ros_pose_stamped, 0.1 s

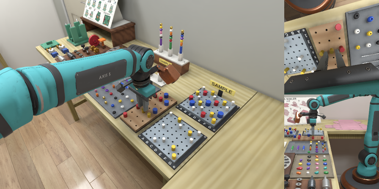R 537 162 36, 1 0 -100, -8 100 0, 23. Camera 232 -296 565, 42 64 -65, 80 -59 -6
pose: {position: {x: 0.5375, y: 0.1622, z: 0.0364}, orientation: {x: -0.042, y: 0.999, z: -0.001, w: 0.003}}
gripper: {position: 0.0235}

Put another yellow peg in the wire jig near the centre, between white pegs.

pose: {position: {x: 0.5375, y: 0.1625, z: 0.0216}, orientation: {x: -0.041, y: 0.999, z: 0.001, w: 0.003}}
